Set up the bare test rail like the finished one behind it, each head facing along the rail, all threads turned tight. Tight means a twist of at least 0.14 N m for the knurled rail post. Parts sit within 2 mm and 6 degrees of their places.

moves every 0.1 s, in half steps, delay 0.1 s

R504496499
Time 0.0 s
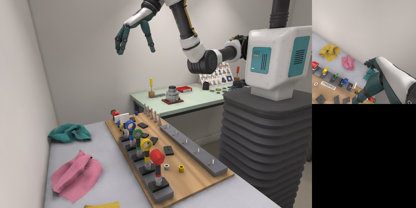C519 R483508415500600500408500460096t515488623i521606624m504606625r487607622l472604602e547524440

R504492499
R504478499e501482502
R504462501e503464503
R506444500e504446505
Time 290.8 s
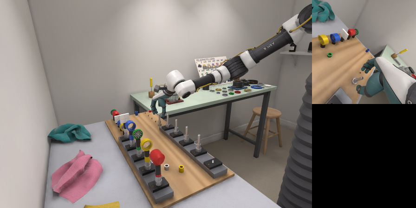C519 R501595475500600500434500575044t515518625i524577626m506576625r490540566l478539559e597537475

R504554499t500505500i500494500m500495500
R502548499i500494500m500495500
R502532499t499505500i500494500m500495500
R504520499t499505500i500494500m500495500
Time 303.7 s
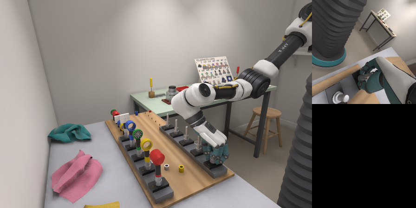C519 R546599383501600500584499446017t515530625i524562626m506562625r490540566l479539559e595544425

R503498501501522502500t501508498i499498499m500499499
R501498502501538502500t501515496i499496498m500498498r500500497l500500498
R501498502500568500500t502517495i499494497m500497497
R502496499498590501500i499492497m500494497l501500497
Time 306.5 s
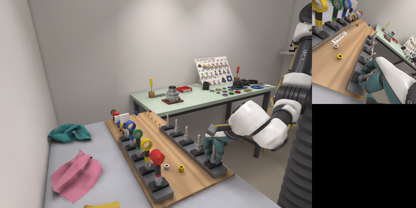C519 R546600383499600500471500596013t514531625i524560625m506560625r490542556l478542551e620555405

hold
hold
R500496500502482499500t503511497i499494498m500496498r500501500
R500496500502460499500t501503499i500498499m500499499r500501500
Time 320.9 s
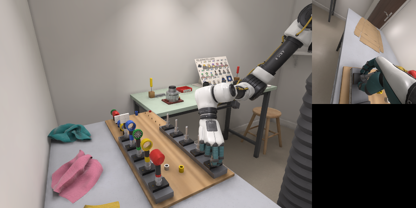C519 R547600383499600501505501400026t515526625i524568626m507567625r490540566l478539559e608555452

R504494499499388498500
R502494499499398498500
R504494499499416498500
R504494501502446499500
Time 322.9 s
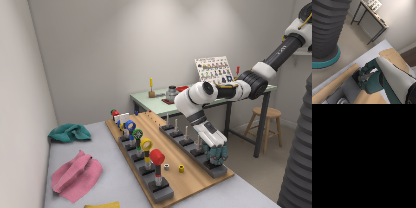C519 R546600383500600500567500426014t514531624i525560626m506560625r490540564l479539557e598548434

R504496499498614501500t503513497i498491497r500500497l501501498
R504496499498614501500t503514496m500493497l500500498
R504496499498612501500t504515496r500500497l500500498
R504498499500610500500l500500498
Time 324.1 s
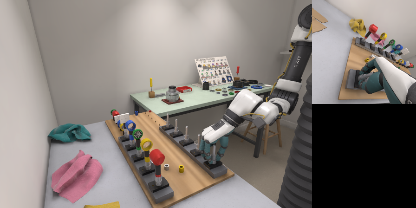C519 R546600383500600499400500499014t514531624i524560626m506560625r490541557l478542551e634567431

R502498499504618499500
R504496499504616499500
R504496499504614499500
R504496499502602499500
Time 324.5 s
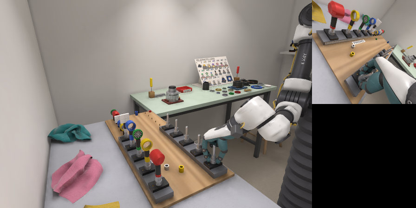C519 R546600383500600499429500571014t514531624i524560626m506560625r490543556l478542551e629562413

R504496499502582499500
R504496499502548499500
R504496499501522497500
Rt504514496i498491497m500494498
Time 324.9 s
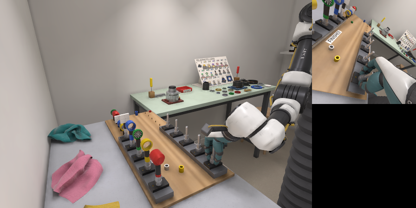C519 R546600383500600500478500598014t514531624i524560626m506560625r490543556l478542551e618553404

R504496501500500500500t503510498i499492498m500496499
hold
Rt503510497
R502496499500496500500t502507498i498495498m500497499
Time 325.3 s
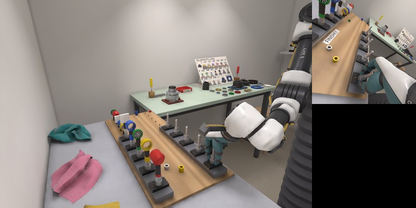C519 R547600383500600500480500598014t515531625i525560626m506560625r490543556l478542551e618553403

R502496499500480500500t500502500i499499500m500499500
R504496499500456500500t500498500i500502500m500502500
R504498499500424500500t500497500i500504500m500504500
R502498499500398500500t500494499i500508499m500507499r500500501l500500501
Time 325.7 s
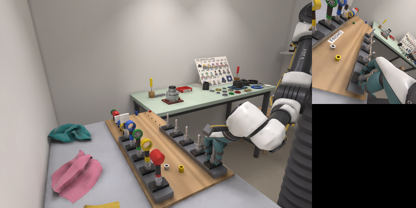C519 R547600383500600500467500594016t515530625i524561626m506561626r490543556l478542551e621555405

R503498501500386500500t500496500m500507500r500498504l501498503
R503496501501384502500t500498500i500504500m500504500r500499503l501497504
R503496501501384502500t500501500m500501500r500498506l500499503
R500496500498384501500i499499500l501498503
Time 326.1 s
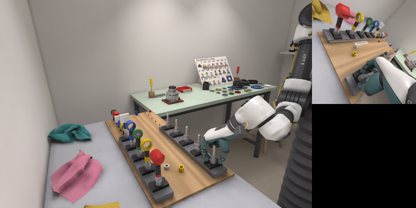C519 R547600383500600500412500548028t515525624i524569625m506568625r490541559l479540554e632564418

R500496500498386501500r500500504l500500504
R500498500500384500500r500500502
R502498499500386500500r500500502l500500503
R502496499500388500500r500500502
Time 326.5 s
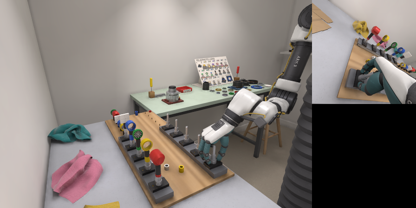C519 R547600383500600501404500472026t515526624i523568626m506568625r490541564l479539558e633567437

R501496497497390499500r500500502
R501498497499390498500
R500498500499390498500
R500496500499392498500
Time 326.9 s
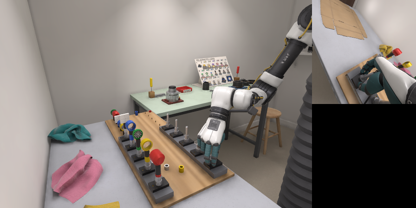C519 R547600383499600501450500413026t515526624i523568626m506568625r490541566l479539560e619561453

R500494500499408498500
R501494497499426496500
R504496499499456496500
hold
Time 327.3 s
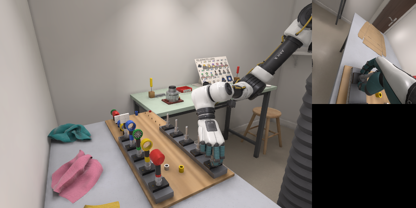C519 R546600383499600500507500400026t515526624i523568626m506568625r490541566l479539560e606554451

R503496501
hold
hold
hold
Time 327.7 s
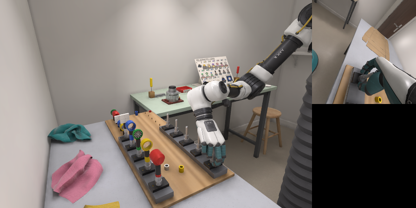C519 R547600383500600499520499402026t515526624i523568626m506568625r490541566l479539560e605553449

hold
Rt500504500i500495500m500496500
Rm500495500
R503498501t500504500i500494500
Rt500499500i500494500m500495500
Rt500499500i500494500m500495500
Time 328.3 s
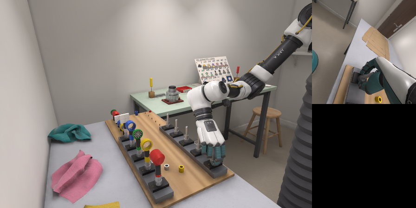C519 R546600383500600500520499402019t515529624i523563626m506563625r490541566l479539560e605553450

Ri500499500m500495500
R502498499501500502500t500505499i500496499m500498499
Rt502517495i499491496m500494496r500500498l500501498
Rt503526491i498486495m499490494r500500497l501500497
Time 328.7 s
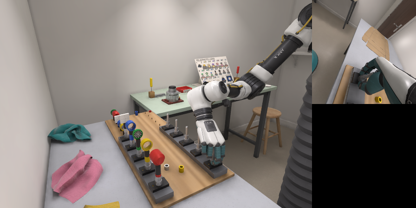C519 R547600383500600499520499402017t515528624i524560626m506560626r490541566l479539560e605553450

Rt502520493i498489496m500492496
Rm500492497r500500497l501501497
Rt502519494i497489496r500500497l501501497
hold
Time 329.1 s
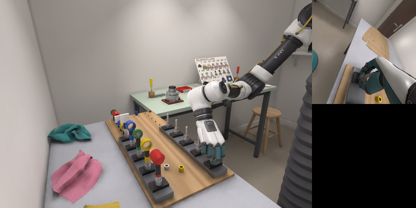C519 R546600383500600500520500402013t515531624i525559625m506560624r490540563l479539557e605553450

Rm499491496r500500497l500500498
hold
R502496499500508500500r500501497l500500498
R502496499500520500500
R503496501500538500500
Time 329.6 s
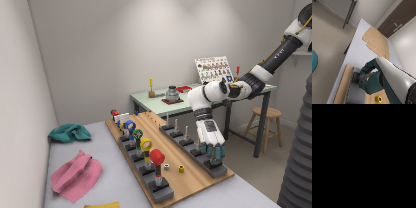C519 R546600383500600500518500402013t515531624i524559625m506559625r490541559l479540553e605554450

R502496499500552500500i498488496m500492497r499501498l500501499
R502496499500562500500
R502496499500564500500
R502496499501564502500m500492496r500501499l500501499
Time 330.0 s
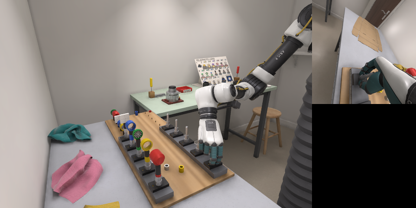C519 R546600383500600500491500400013t514531624i524559626m506559625r490542557l479540552e611556454

R502496499501564502500
R502496499500566500500t504519494
R502496499500564500500
R503496501500564500500
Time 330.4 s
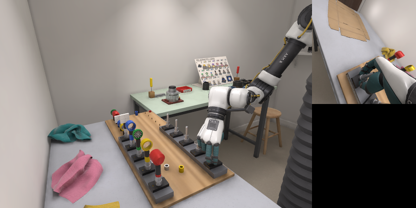C519 R546600383500600500445500417013t513531624i525559626m506560625r490543556l478542551e620562453

R503496501501564502500t505521493i497488495m500491496
R503496501503566501500t505520493
R502496499502566499500t506519493
R503496501502564499500t507522492i497487495m499489495
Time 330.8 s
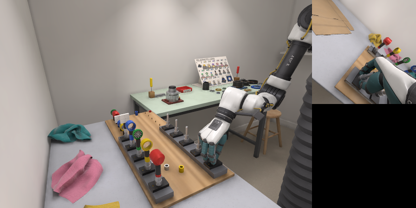C519 R546600383500600499414499449013t513532624i524559625m506560625r490543556l478542551e629566444

R503496501500562500500t508525490i497486494m499488494
R503496501501550502500t508527489i496484494m499486494
R503496501500484500500t509527489
hold
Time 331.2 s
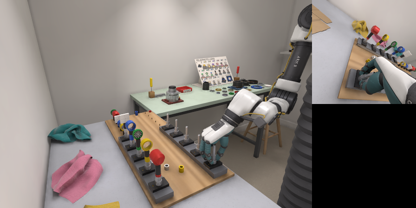C519 R547600383500600499401500487012t512532623i525558625m506560625r490543556l478542551e634567434

Rt510527489
hold
hold
R502496499502510499500
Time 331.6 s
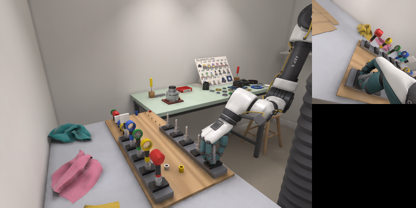C519 R546600383500600499404500472013t514532624i523559626m506560625r490543556l478542551e632567438

R503496501502522499500
R503496501503528501500
R503496501503528501500
R503496501502528499500
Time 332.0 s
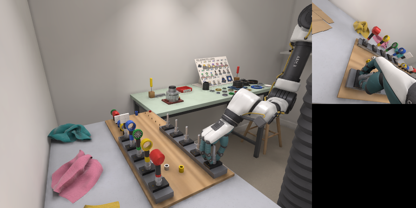C519 R546600383500600500401500483013t513532624i523559626m506560625r490543556l478542551e633567435

R501496502500528500500
R501496504500518500500
Rt510528489
hold
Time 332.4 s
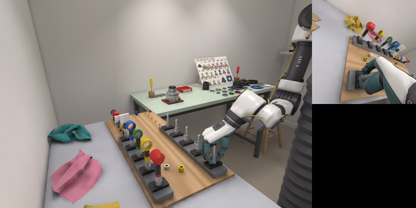C519 R546600383500600500400500499012t512532624i523558626m506560625r490543556l478542551e634567430

hold
R503496501500500500500
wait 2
Rt511528488i497485493m499486493
Rt507517494i498491496m499491496
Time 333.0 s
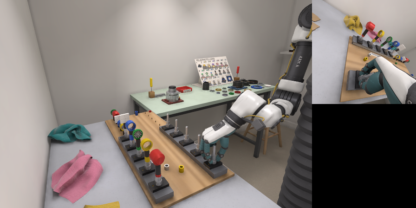C519 R546600383500600500400500499012t513531624i523558625m506560625r490543556l478542551e634567430

R503496503502502499500t501503499i500498499m500498499
R502496506t499498500i500502500m501502500
Rt500496500i500504500m501504500
R503496503500502500500t500494500i500509500m500507500r500499501l500499501
Rt501495500i500508500m500506500r500497503
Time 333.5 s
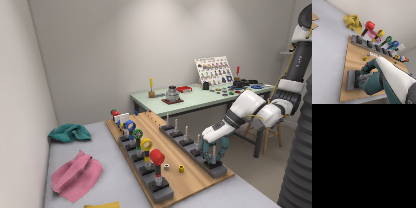C519 R546600383500600501400500500019t513528624i524562626m506563625r490543556l478542551e634567430

Rt502498501m500503500r500498506l501498505
Rt502501501i500501500l501499504
Rt501502500r500500503
Rr500500502l500500502
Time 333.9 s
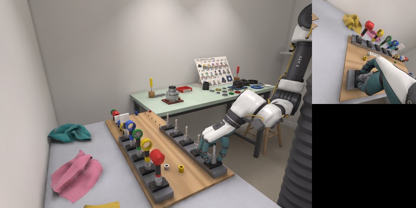C519 R547600383500600500400500501028t514525625i524569626m506568625r490540561l479540555e634567430

Rr500500502
Rr500500502l500500502
Rr500500502l500500502
Rt500496500i500503500m500504500r500500502
R502490499t500493500i500506500m500507500r500500502l500500502
R502480499i500506500
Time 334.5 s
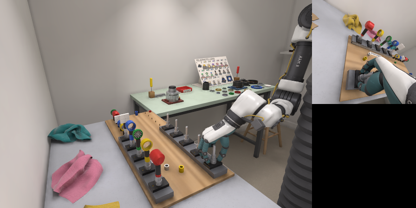C519 R547600383500600500400500501027t515526624i524568626m506568625r490540565l478539558e634567430

R500458500
R502438499
R502424499
R502426499
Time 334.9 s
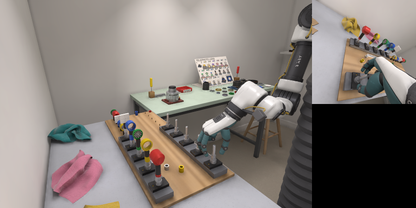C519 R546591383500600500400500501039t515520624i524574626m506574626r490540566l478540559e633566429

R493440498500498500500
R482458498500494500500
R459476498500486500500
R438488499502480499500
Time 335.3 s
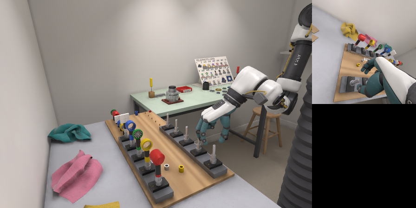C519 R544581383500600500400500498039t515520624i524574626m506574626r490540566l478540559e628565428

R418500497500476500500
R409514496500472500500
R418536495500474500500
R433554496499478503500
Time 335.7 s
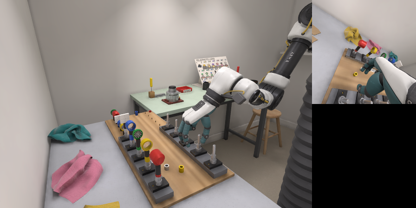C519 R527583382501600501402501480039t515520624i524574626m506574625r490540566l478540559e615560431

R458566496499486503500
R478568497499492503500
R493560498
R500544500
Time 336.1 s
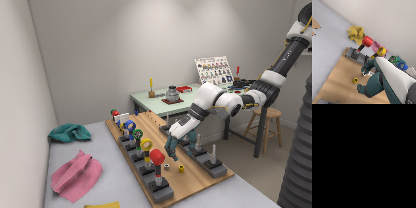C519 R519596382501600501404501472039t515520624i524574626m506574626r490540566l478540559e610557431

R502524499
R502510499
R502502499
hold
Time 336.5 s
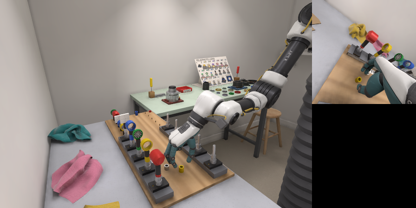C519 R518601382500600500404500472039t515520624i524574626m506574626r490540566l478540559e611557430

hold
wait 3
R503502501t500505500i500494500m500495500
R503508501
R505520502t500505500i500494500m500495500
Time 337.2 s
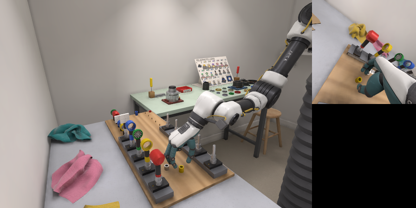C519 R518602382500600500404500472035t515522624i524571626m506572626r490540566l478540559e611557430

R504526501t500504500i500494500m500494500
R503524501t500503500i500494500m500495500
R502512499t500503500i500494500m500494500
R502504499t500504500i500494500m500494500
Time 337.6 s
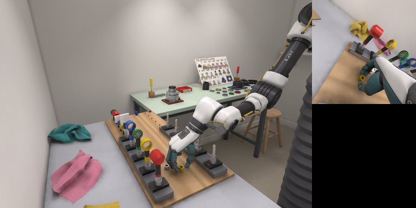C519 R518607382500600500404500472023t515526624i524564626m506565626r490540566l478540559e611558429

Ri500494500m500494500
Rt500504501i500494500m500494500
Rt500504500i500494499m500494499
Rt500502500i500493500m500494500
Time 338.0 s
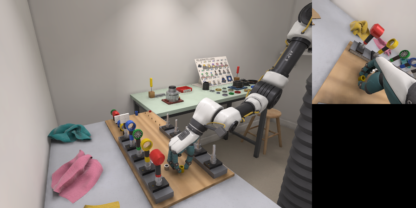C519 R518608382500600500404500472013t515530625i524557626m506559626r490540566l478540559e611558429

Rt500504499i499497499m500498499
Rt501511497i499496498m500497498r500500499l501500499
Rt502517495i498495497m499495497r500500497l501500497
Rt502517495m499494497
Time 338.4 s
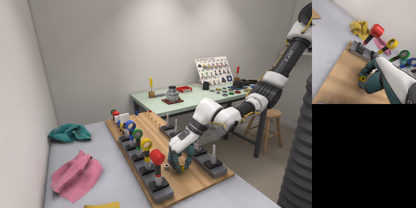C519 R518607382500600500404500472011t515531625i524555626m507557626r490540565l479540559e611558429

Ri498492497m499492496r500500497
Rr500500497l501500498
R504492501l501501498
R504482501r500500497l500500498
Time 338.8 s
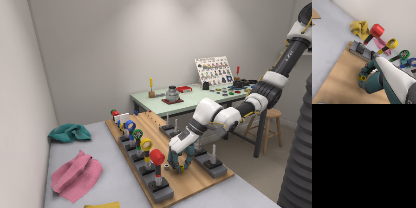C519 R518608382500600500404500472009t515532624i524555626m506557625r490540562l479540556e611558429

R503464501r500500497l500500498
R503442501
R509424507r500501497l500501498
R521408518
